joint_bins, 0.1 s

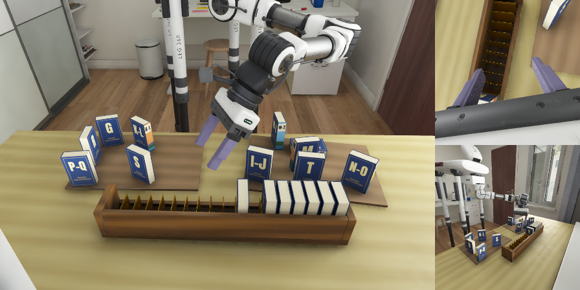R joints -43 80 82 105 83 68 28, 742 -203 894, 5 -58 -81, -100 -6 -2, 76. Torso joints 596. Base. Camera 1212 -307 1259, -78 21 -59, 27 96 -2

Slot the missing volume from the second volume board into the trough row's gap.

136 138 132 144 145 131 76 176 127 128 128 128
